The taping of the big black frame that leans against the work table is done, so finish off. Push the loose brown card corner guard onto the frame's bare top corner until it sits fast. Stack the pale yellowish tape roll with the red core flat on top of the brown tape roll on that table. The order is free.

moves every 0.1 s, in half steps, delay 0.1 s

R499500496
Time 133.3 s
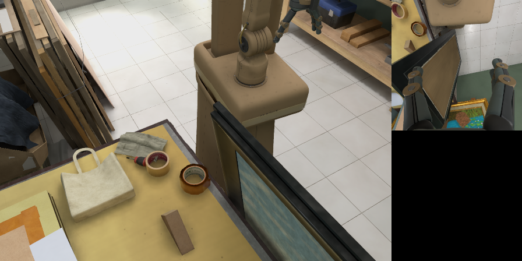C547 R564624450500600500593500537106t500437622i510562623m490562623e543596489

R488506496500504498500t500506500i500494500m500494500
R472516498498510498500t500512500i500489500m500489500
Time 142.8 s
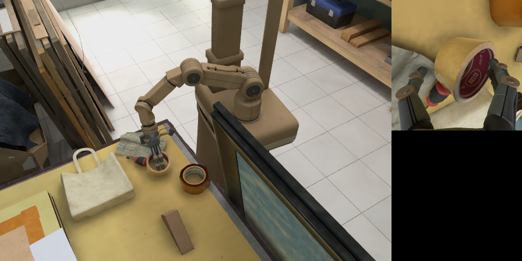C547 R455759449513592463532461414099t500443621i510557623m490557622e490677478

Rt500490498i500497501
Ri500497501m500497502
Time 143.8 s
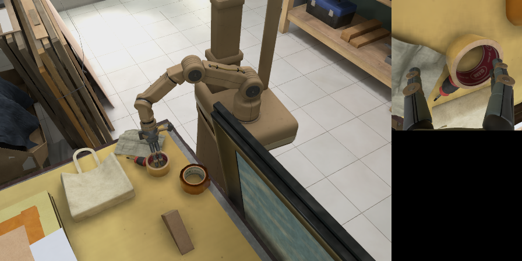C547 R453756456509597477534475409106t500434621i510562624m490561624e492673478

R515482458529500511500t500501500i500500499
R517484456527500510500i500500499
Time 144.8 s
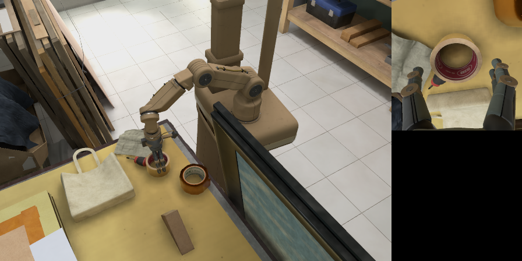C547 R456751447500600500535500406106t500437622i510561623m490561623e498670467

R500536500
R500526498
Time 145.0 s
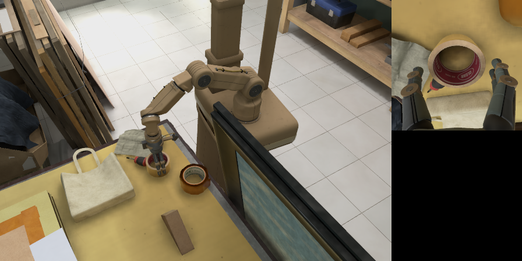C547 R456755447499600500535500406106t500437622i510561623m490561623e497671467

hold
hold
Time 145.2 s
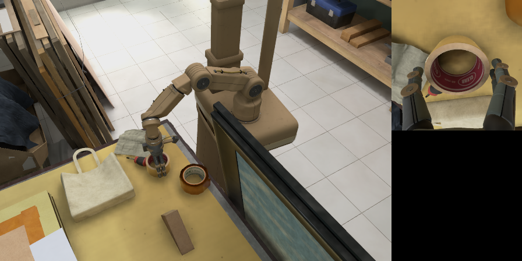C547 R456759447500600500535500406106t500437622i510561623m490561623e496673467

Rt500501500i500499500m500499500
Rt500507500i500494500m500494500
Rt500512500i500488500m500488500
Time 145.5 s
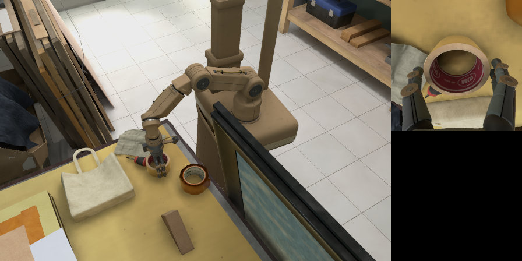C547 R456759447499600500535500406106t500438622i510561623m490561623e496673466

Rt500512500i500488500m500488500
Rt500510500i500490500m500490500
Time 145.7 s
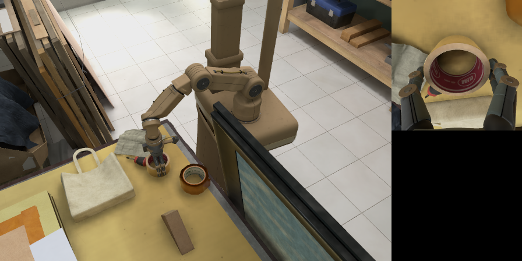C547 R456759447499600500535500406093t500446622i510553623m490553624e496673467

Rt500505500i500501500m500496500
Rt500499501i500498500m500499500
Rt500505502i500493501m500494501
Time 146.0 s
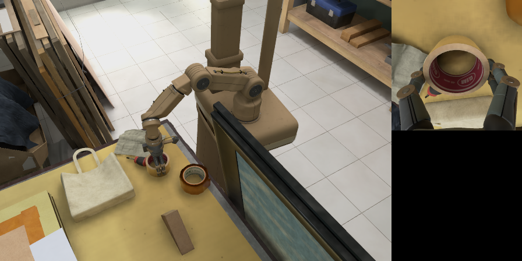C547 R456759447499600500535500406088t500448622i510551623m490550623e496673466

Rt500511503i500487502m500489502
Rt500513502
Rt500516501i500486500m500487500
Ri500486500
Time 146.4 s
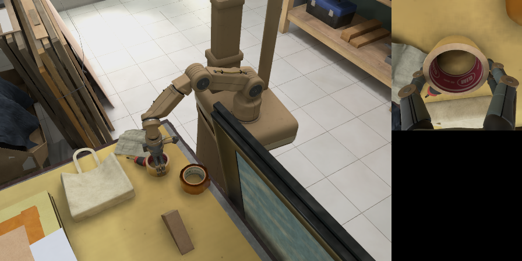C547 R456758447499600500535500406086t500448623i510549624m490548624e496673467

Rt500515501
Rt500514501
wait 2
R502486498500502500500
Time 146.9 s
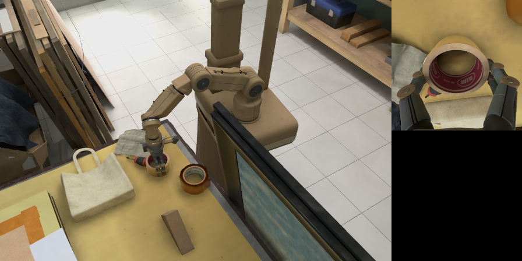C547 R456759447499600500535500406086t500448622i510549623m490548623e496673466

R502466500500506500500
R502444500500510500500
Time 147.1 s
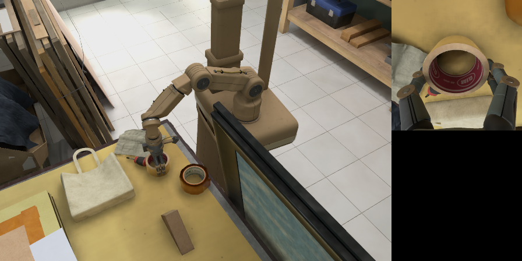C547 R456757447499600500534500406086t500448622i510549623m490548623e497672467

R505430497500512498500
R525438486500518498500
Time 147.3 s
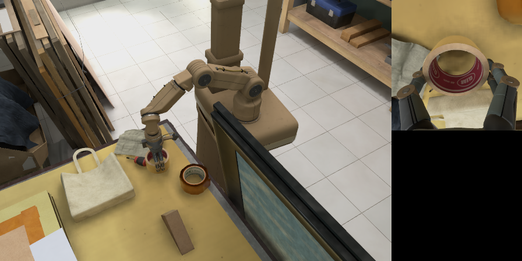C547 R456751447499600500531500405086t500448622i510549623m490548623e498669468

R549456473500524500500
R568478464500528500500
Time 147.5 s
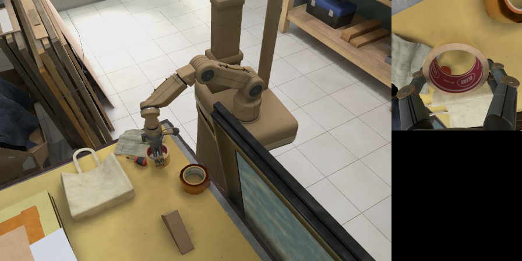C547 R458744446500600500524500403086t500448622i510549623m490548623e501665468

R579498458500528498500
R584506456500528498500
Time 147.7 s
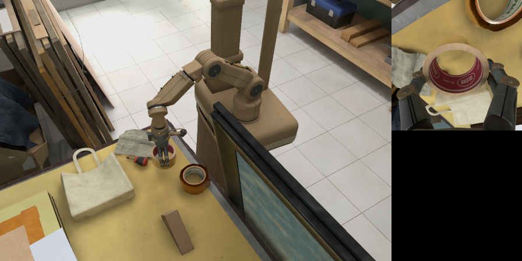C547 R465741442499600500514500401086t500448622i510549623m490548623e506660467

R584506456500528500500
R579506460498526498500
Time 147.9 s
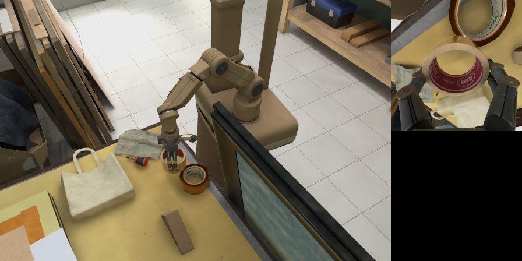C547 R474742438499600500503500400086t500448622i510549623m490548623e511657465

R570506464498524498500
R551506474500518498500
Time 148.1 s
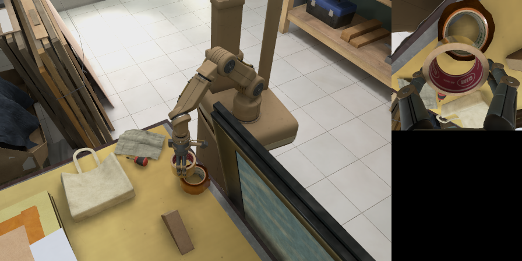C547 R483742433499600500493500400086t500448622i510549623m490548623e515655463

R533504481500510498500
R516502490
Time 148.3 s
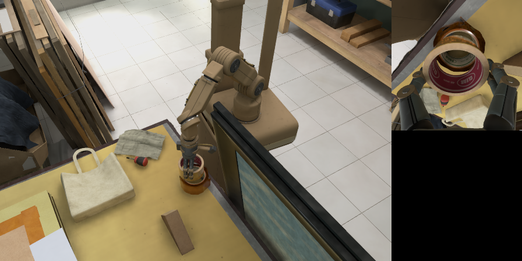C547 R489743430499600500485500401086t500448622i510549623m490548623e518654462

R505500497500502500500
hold
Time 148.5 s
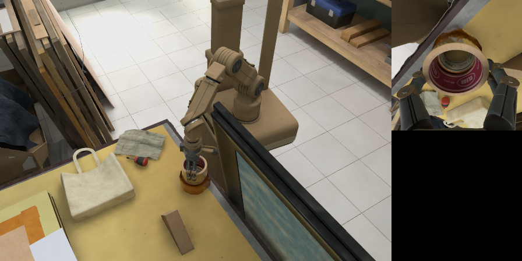C547 R491743429500600500484500401086t500448622i510549623m490548623e519654461

hold
hold
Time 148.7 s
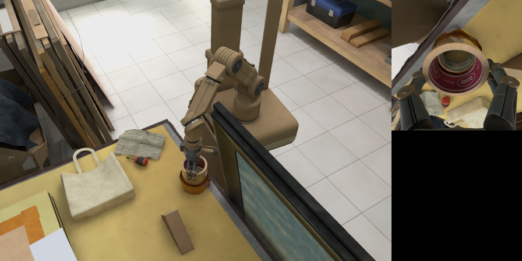C547 R491743429500600500483500401086t500448622i510549623m490548623e519654461

hold
hold
R500502500
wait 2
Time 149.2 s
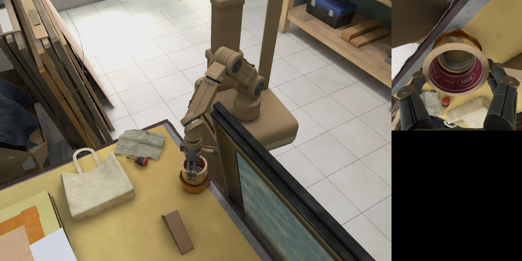C547 R491743429500600500483500401086t500448622i510549623m490548623e519654461

hold
R498506498498500500500
R499514496
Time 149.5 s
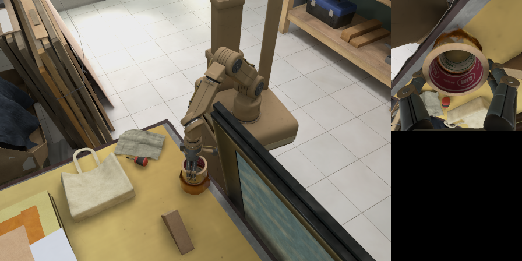C547 R491743430500600500483500401086t500448622i510549623m490548623e519654461

R499516496498500500500
R500514498
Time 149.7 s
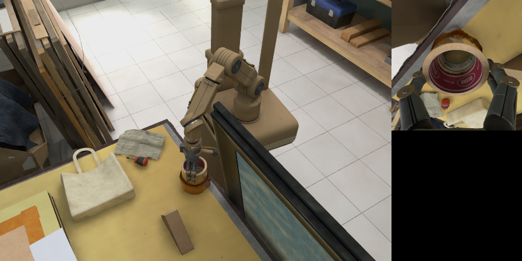C547 R491745429500600499483499401086t500448622i510549623m490548623e518655461

R500510498
hold
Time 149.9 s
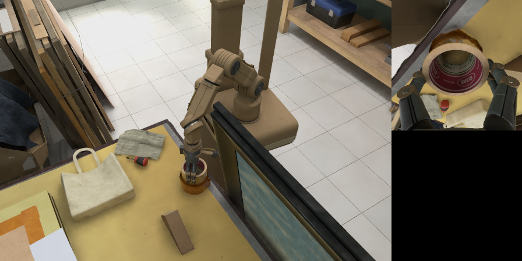C547 R491747429500600499483499401086t500448622i510549623m490548623e518656460

hold
hold
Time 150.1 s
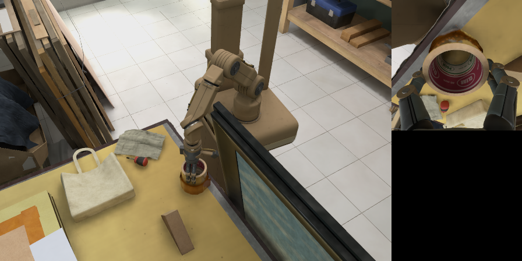C547 R491747429500600498483498401086t500448622i510548623m490548623e518656460

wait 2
Rt500511501i500490501m500490501
Rt500504501i500496501m500496501
Rt500499500i500501500m500501500
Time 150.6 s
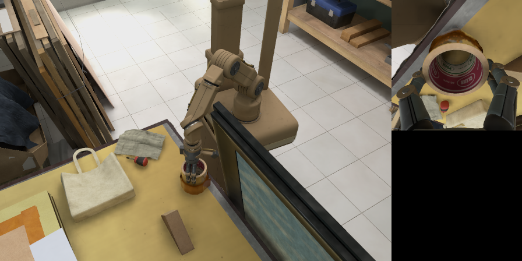C547 R491747429500600498483498401086t500448622i510548623m490548623e518656460

Rt500499500i500501500m500501500
Rt500498500i500502500m500502500
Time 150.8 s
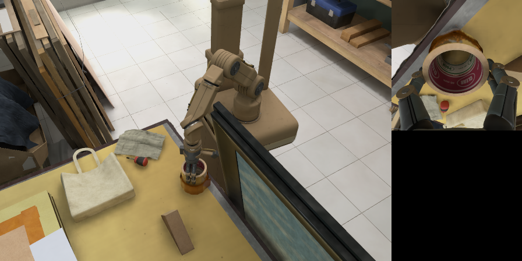C547 R491747429500600498483498401088t500446622i510550623m490549623e518656460

Rt500498500i500502500m500502500
Rt500496500i500505500m500506500
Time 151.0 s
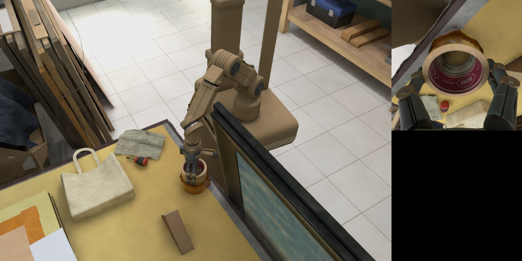C547 R491747429500600498483498401091t500445622i510551623m490550623e518656460

Rt500492500i500509500m500510500
Rt500495500
Rm500505500
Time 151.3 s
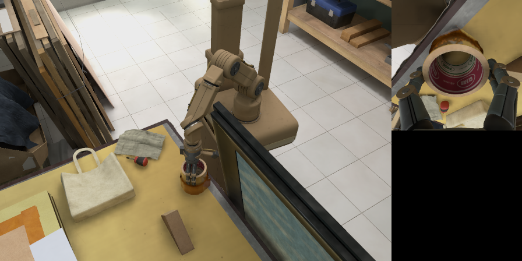C547 R491747429500600499483499401099t500441622i510555623m490555623e518656460

Rm500501500
hold
hold
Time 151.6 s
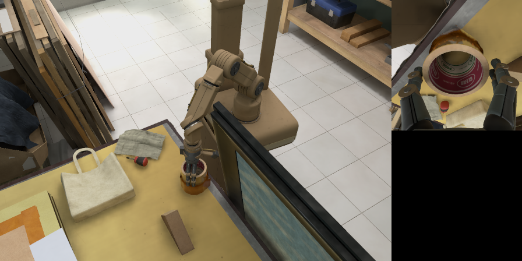C547 R491747429500600499483499401106t500439622i510560623m490560623e518656460

hold
R500498500
R500484500
R498466498
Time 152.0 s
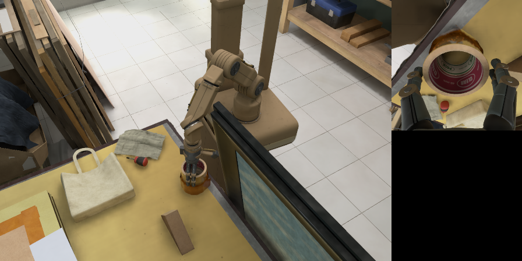C547 R491747429500600498483499401106t500439622i510560623m490560623e518656460

R497446491498504498500
R492434485495510495500
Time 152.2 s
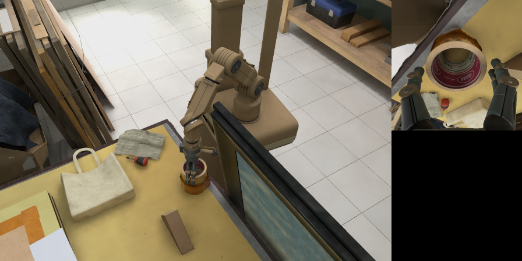C547 R491743429500600499483499401106t500439622i510560623m490560623e519654462

R484446475491516491500
R475468464488524486500
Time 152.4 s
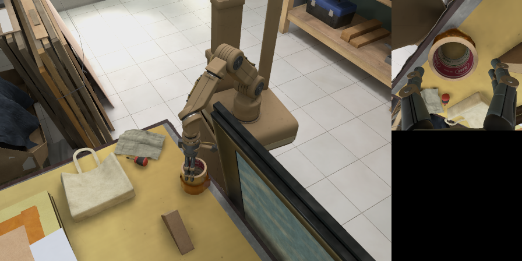C547 R490736428502600496480497402106t500439622i510560623m490560623e520652464

R472480457486528484500
R472484457486528486500
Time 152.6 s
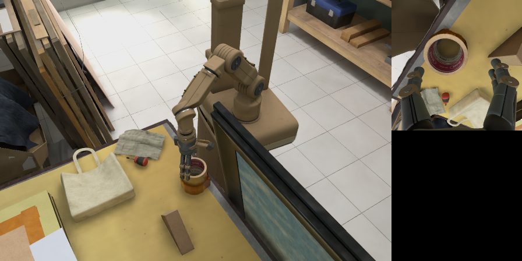C547 R488732424506599492471494405106t500439622i510560623m490560623e518654463

R474486458486528486500
R474490458484530485500
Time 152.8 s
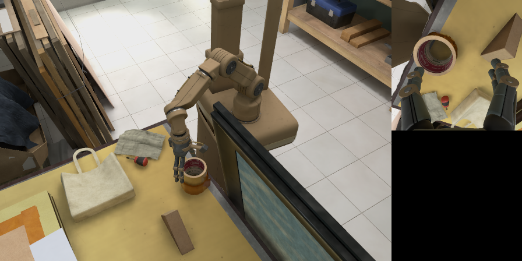C547 R484730419511598486460491409106t500439622i510560623m490560623e515656462

R474498458484530485500
R474508459486528486500
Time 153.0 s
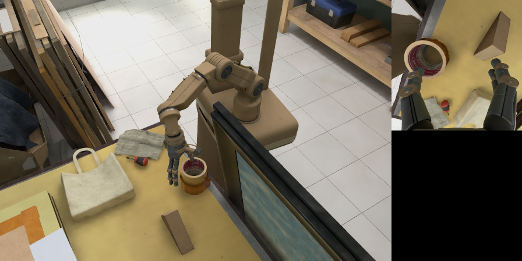C547 R482728414515597479449489414106t500439622i510560623m490560623e511660461

R474520458486528486500
R474530458484528485500
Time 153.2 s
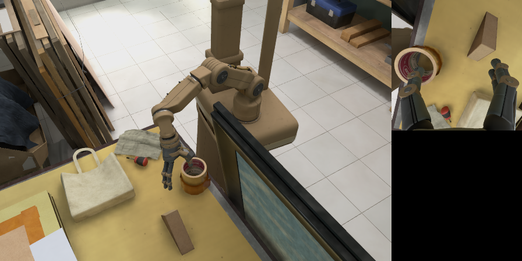C547 R479729410518594472440488421106t500439622i510560623m490560623e508664459

R472536459484530485500
R474540459484530485500
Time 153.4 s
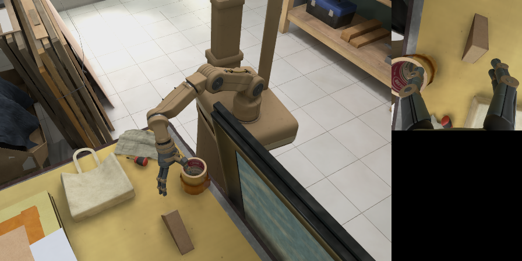C547 R476732405520591465431488429106t500439622i510560623m490560623e505669458

R476540460486528488500
R477536464488524488500
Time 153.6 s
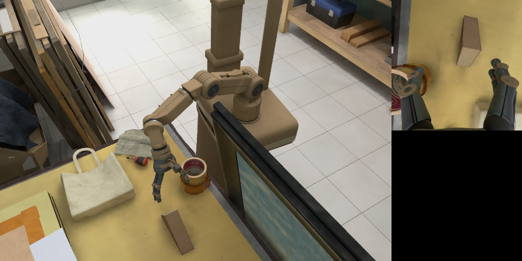C547 R473737400521588457422488438106t500439622i510560623m490560623e502674457

R482526471489520490500
R489518480493514495500
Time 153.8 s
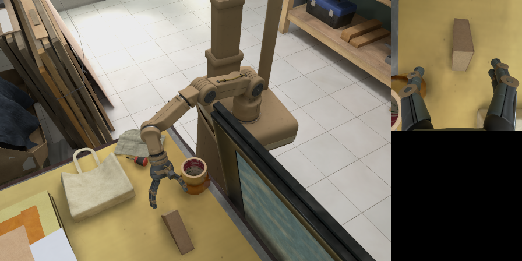C547 R471740396521585451416490446106t500439622i510560623m490560623e500680456

R494510489
hold
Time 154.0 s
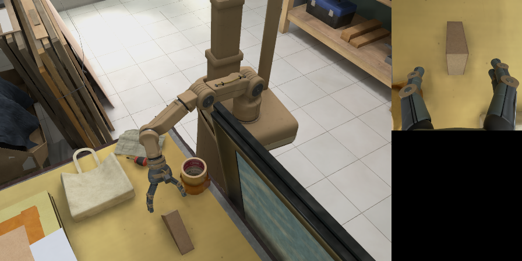C547 R469742394521583448413491451106t500439622i510560623m490560623e499683455

hold
hold
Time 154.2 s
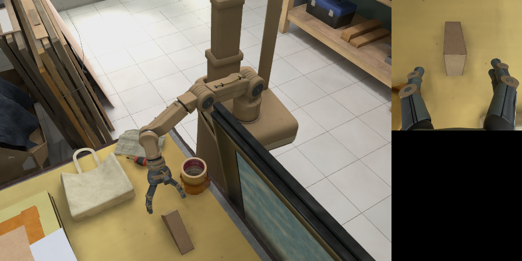C547 R469743394520583447413490452106t500439622i510560623m490560623e499684455

R502506498496500497500t500506500i500494500m500494500
R505514495493500495500t500512500i500489500m500489500
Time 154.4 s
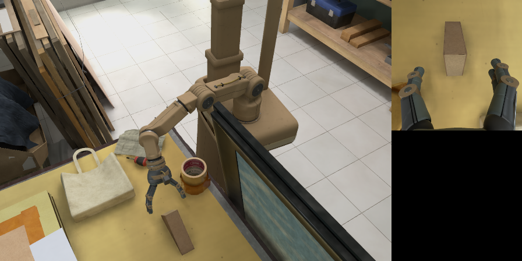C547 R469743394520582447413490452106t500439622i510560623m490560623e499684455

R510526489493500495500t500512500i500488500m500488500
R513536482493500495500t500510500i500488500m500488500
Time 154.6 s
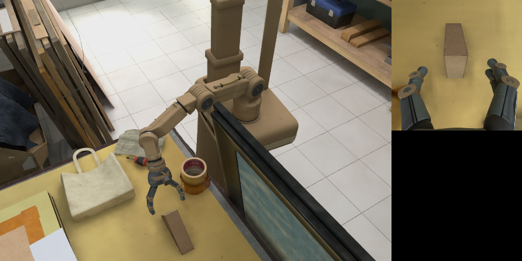C547 R469745393522580445413491452091t500447622i510552623m490552623e498685455

R514540474t500507500i500488500m500488500
R514538474t500505500i500488500m500488500
